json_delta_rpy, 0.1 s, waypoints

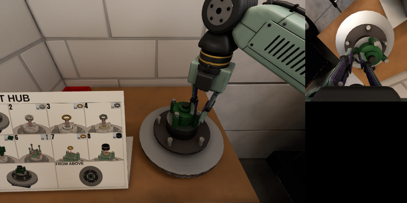R 540 -107 208, 0 0 -100, 52 85 0, 19. Base. Camera 241 6 489, 76 5 -65, 7 -100 0

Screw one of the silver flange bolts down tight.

{"arm": {"position": {"x": -0.5, "y": 0.6, "z": -0.5}, "rotation": {"roll": 0.0, "pitch": 0.0, "yaw": 16.0}}, "base": {"forward": 0.1, "left": 0.2, "turn_left": 0.0}}
